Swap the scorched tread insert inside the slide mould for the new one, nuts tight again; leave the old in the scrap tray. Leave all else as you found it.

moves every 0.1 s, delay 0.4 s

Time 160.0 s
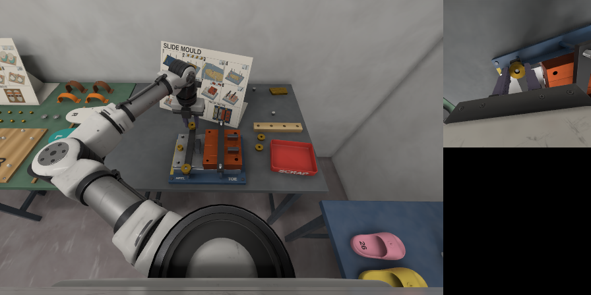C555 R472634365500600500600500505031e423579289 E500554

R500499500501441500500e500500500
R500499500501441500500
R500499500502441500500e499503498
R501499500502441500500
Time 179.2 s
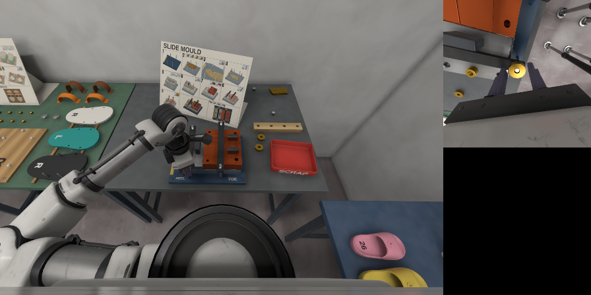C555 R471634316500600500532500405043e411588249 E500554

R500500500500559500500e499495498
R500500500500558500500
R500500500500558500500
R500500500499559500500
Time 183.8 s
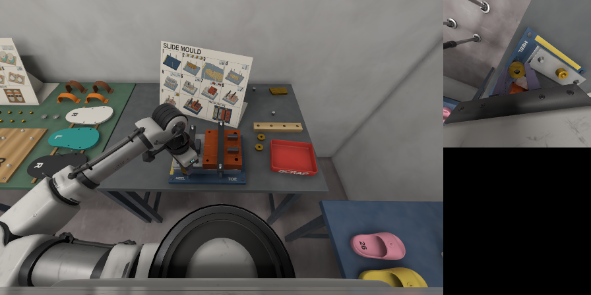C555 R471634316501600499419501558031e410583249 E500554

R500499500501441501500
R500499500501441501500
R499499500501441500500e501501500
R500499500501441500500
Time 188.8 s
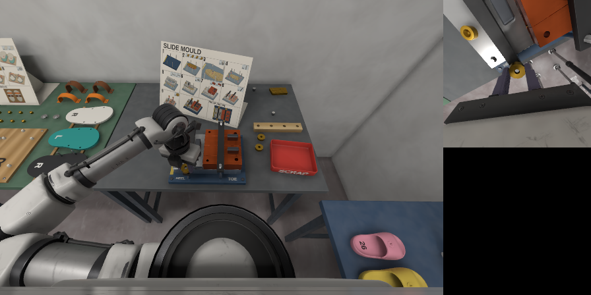C555 R471634316500600500595500470031e410579249 E500554

R500500500501441500500e501501501
R500500500500441500500
R499500500501441500500
R499499500501441500500e501501500
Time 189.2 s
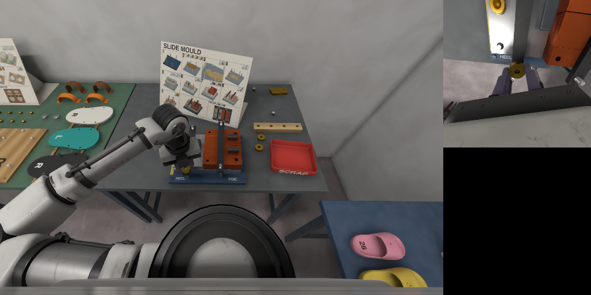C555 R471634316500600500587500549031e410581249 E500554

R499499500501441500500
R500499500501441500500
R500499500501441500500e499502498
R500499500501441500500
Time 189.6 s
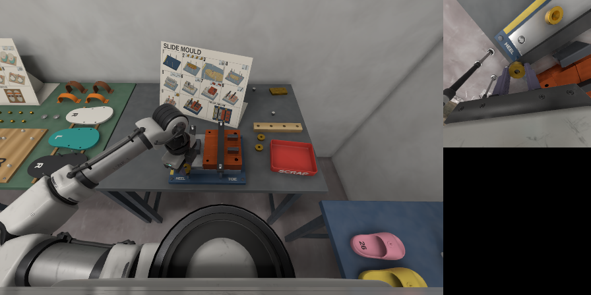C555 R471634316500600500531500595031e410582249 E500554

R499499500501441500500
R499499500501441500500e500501498
R499499500501441501500
R500499500501441501500
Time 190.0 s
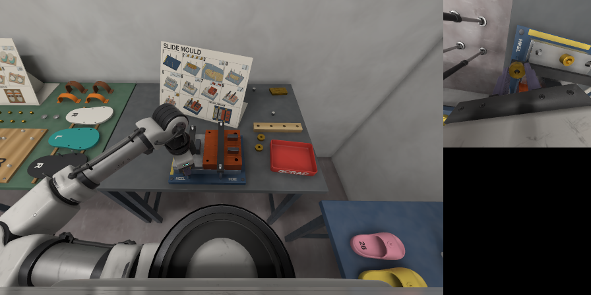C555 R471633316500600499441501581031e410582250 E500554

R500499500501441501500
R500499500501441501500e500502500
R499499500501441501500
R499499500501441501500e500500500
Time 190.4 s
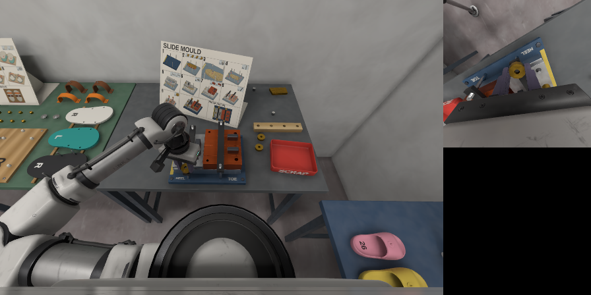C555 R471633316501600499400501509031e410584249 E500554

R500499500501441501500
R500499500501441501500e500502501
R500499500501441500500
R500499500501441500500e501502501
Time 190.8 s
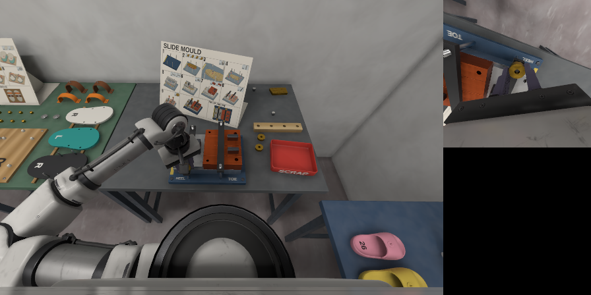C555 R471634316500600500427500431031e410585249 E500554

R500499500501445500512
R500499500501465500500
R500499500501486500500
hold
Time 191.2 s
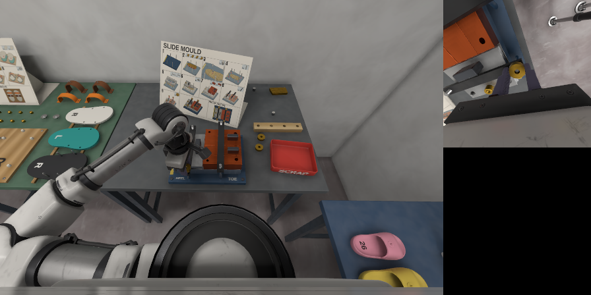C555 R471633316500600500503500400031e411587250 E500554

R500500500500504500500
R500500500500524500500e500496500
R500500500500545500500
R500500500500556500500
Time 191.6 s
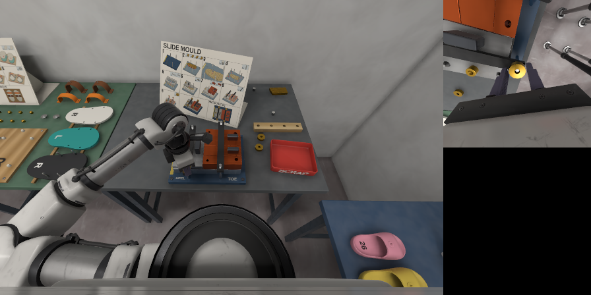C555 R471633316500600500544500410043e411587250 E500554

R500500500499559501500e498494500
R500500500499559501500
R500500500499559500500
R500500500499559500500e499498499
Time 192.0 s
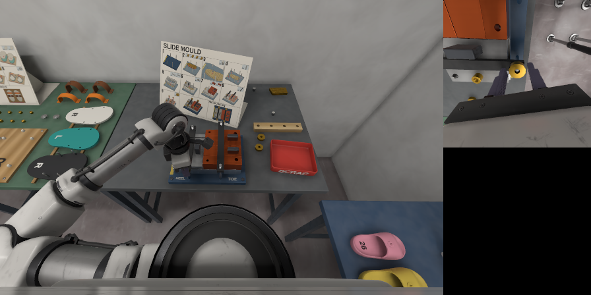C555 R471633316500600500503500400043e411587249 E500554

R500500500500559500500
R500500500500559500500e499495498
R500501500499559500500
R500500500499559500500
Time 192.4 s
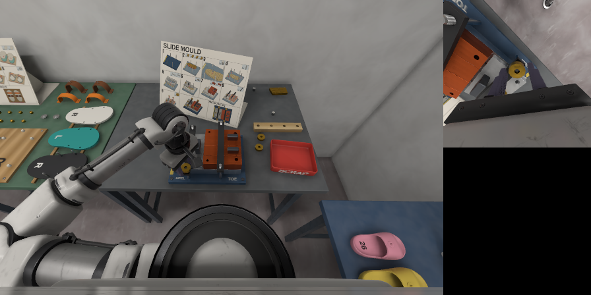C555 R471633316500600500427500432043e410585250 E500554

R500500500500558500500e501496501
R500500500500558500500
R500500500500559501500
R500500500500559500500
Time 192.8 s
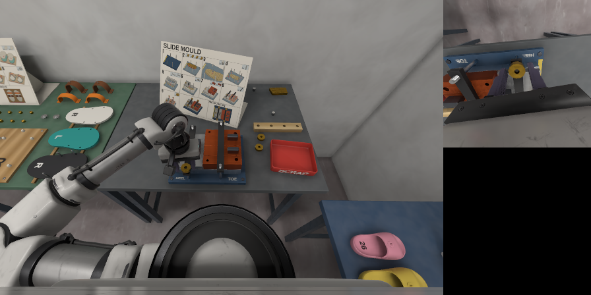C555 R471633316500600500400500510043e410583250 E500554

R500500500499559500500e499495500
R500500500499559500500
R500500500500559500500
R500500500500559500500e500498499
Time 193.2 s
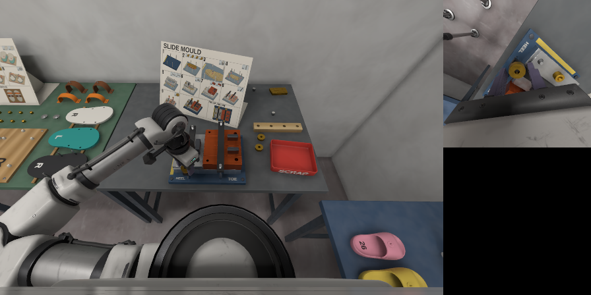C555 R471633316500600500441500581043e410583249 E500554

R499500500500559500500
R499500500500559501500
R500500500500558500500e500495500
R500500500499559500500
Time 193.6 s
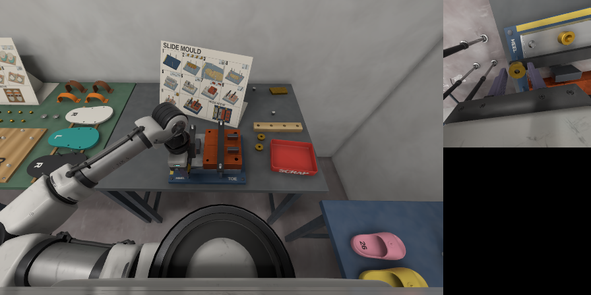C555 R471633316500600500521500598043e410581249 E500554

R500500500499559500500
R500500500500559500500
R500500500500555500460e500498499
R500500500500535500460
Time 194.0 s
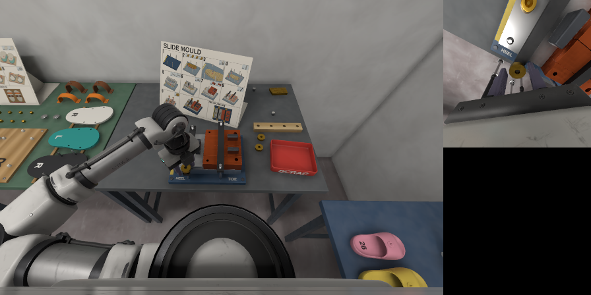C555 R471633316500600500587500549043e410579249 E500554

R500500500500514500460
hold
hold
R500500500500499500468
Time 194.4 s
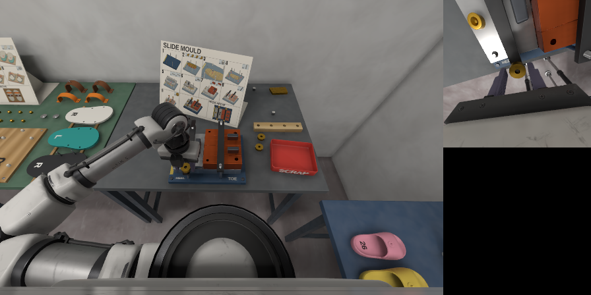C555 R471633316500600500596500472043e410579249 E500554

hold
hold
R500500500500477500500
R500500500500453500500e499500499
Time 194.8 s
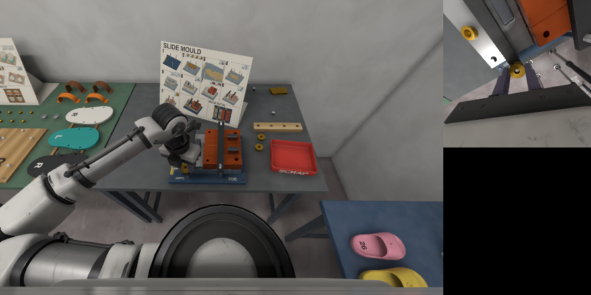C555 R471633316500600500594500467031e410579249 E500554

R500500500500442500500
R500500500501442500500
R500500500501441500500e500502499
R499500500501441500500
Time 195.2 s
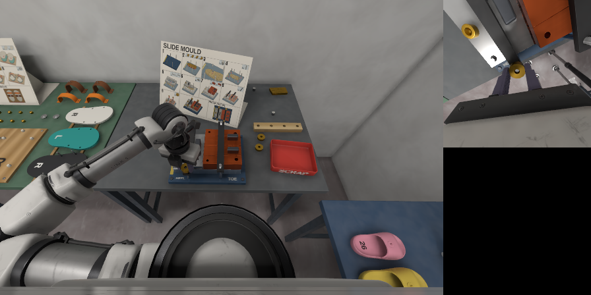C555 R471633316500600500599500488031e410580249 E500554

R499500500501441500500
R499500500501441500500e500500499
R500500500501441500500
R499500500501441500500
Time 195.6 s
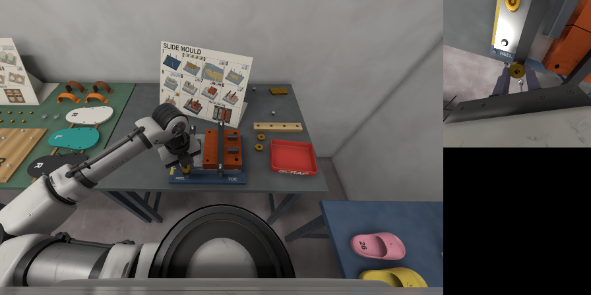C555 R471633316500600500575500566031e410581249 E500554

R499500500501441500500
R499500500501441501500e499501498
R499500500501441501500
R499500500501441501500
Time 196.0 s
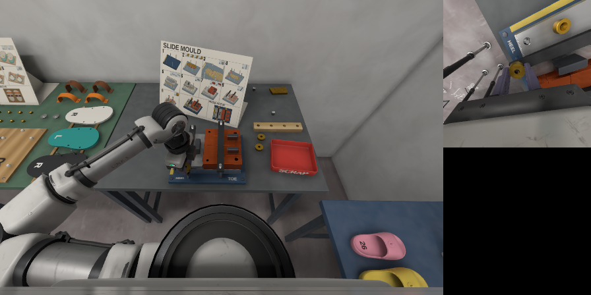C555 R471633316500600499500501600031e410581250 E500554

R499500500501441501500e500501499
R499499500501441501500
R499499500501441501500
R499499500501441501500e501501501
